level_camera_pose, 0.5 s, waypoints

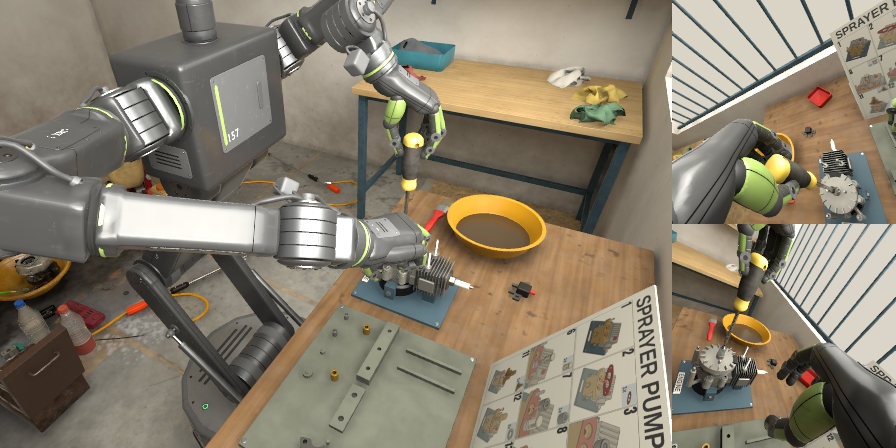R 77 433 480, 18 94 30, 84 -31 45, 46, tips 15 16 124, 23 77 125, 6 77 125, -10 40 66, -22 39 59. L 120 335 655, 1 100 1, -99 1 11, 25, tips 15 -29 123, 22 -69 125, 3 -68 125, -13 -63 121, -28 -65 109. Base. Camera 1476, -1 60 80, 100 2 0
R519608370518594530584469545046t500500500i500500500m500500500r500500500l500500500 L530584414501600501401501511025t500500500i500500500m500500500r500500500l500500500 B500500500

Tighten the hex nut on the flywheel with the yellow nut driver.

R519608370518594530584469545045i501500501m501500500r500500499 L529584414501600500456501590010t504464483i499524492m501515494r500499500l500499500
